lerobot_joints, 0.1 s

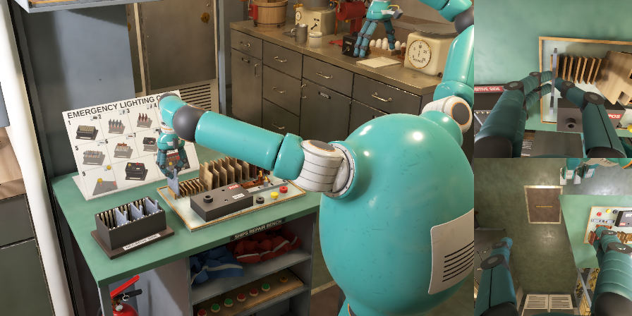R joints 156 80 -103 92 135 -115 -44, 329 -271 457, 0 0 -100, 0 100 0, 126, tips 0 -75 146, 12 74 147, -12 74 147. L joints 101 61 -99 65 -72 79 -73, 577 349 93, 0 5 -100, -7 -100 -5, 0, tips 0 9 145, 12 -7 146, -12 -7 146. Torso joints 481. Base. Camera -717 938 843, 75 -49 -45, -55 -83 -1
{"right_j1.pos": 155.8, "right_j2.pos": 79.5, "right_j3.pos": -103.5, "right_j4.pos": 91.7, "right_j5.pos": 135.1, "right_j6.pos": -114.7, "right_j7.pos": -43.7, "right_grip.pos": 100, "right_thumb_x.pos": 0.0, "right_thumb_y.pos": -74.9, "right_thumb_z.pos": 145.6, "right_index_x.pos": 11.5, "right_index_y.pos": 73.6, "right_index_z.pos": 146.7, "right_middle_x.pos": -11.5, "right_middle_y.pos": 73.6, "right_middle_z.pos": 146.7, "left_j1.pos": 100.8, "left_j2.pos": 60.8, "left_j3.pos": -98.9, "left_j4.pos": 64.6, "left_j5.pos": -71.9, "left_j6.pos": 79.0, "left_j7.pos": -72.8, "left_grip.pos": 0, "left_thumb_x.pos": 0.0, "left_thumb_y.pos": 9.0, "left_thumb_z.pos": 144.7, "left_index_x.pos": 11.5, "left_index_y.pos": -7.3, "left_index_z.pos": 146.1, "left_middle_x.pos": -11.5, "left_middle_y.pos": -7.3, "left_middle_z.pos": 146.2, "t1.pos": 481.1, "forward.pos": 0.0, "left.pos": 0.0, "turn_left.pos": 0.0}

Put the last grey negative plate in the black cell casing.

{"right_j1.pos": 155.7, "right_j2.pos": 79.6, "right_j3.pos": -103.5, "right_j4.pos": 91.7, "right_j5.pos": 135.1, "right_j6.pos": -114.7, "right_j7.pos": -43.7, "right_grip.pos": 100, "right_thumb_x.pos": 0.0, "right_thumb_y.pos": -74.9, "right_thumb_z.pos": 145.6, "right_index_x.pos": 11.5, "right_index_y.pos": 73.6, "right_index_z.pos": 146.8, "right_middle_x.pos": -11.5, "right_middle_y.pos": 73.6, "right_middle_z.pos": 146.8, "left_j1.pos": 100.9, "left_j2.pos": 60.8, "left_j3.pos": -98.9, "left_j4.pos": 64.5, "left_j5.pos": -71.8, "left_j6.pos": 79.2, "left_j7.pos": -72.9, "left_grip.pos": 0, "left_thumb_x.pos": 0.0, "left_thumb_y.pos": -10.5, "left_thumb_z.pos": 134.5, "left_index_x.pos": 11.5, "left_index_y.pos": 7.8, "left_index_z.pos": 138.9, "left_middle_x.pos": -11.5, "left_middle_y.pos": 7.9, "left_middle_z.pos": 138.9, "t1.pos": 481.2, "forward.pos": 0.0, "left.pos": 0.0, "turn_left.pos": 0.0}
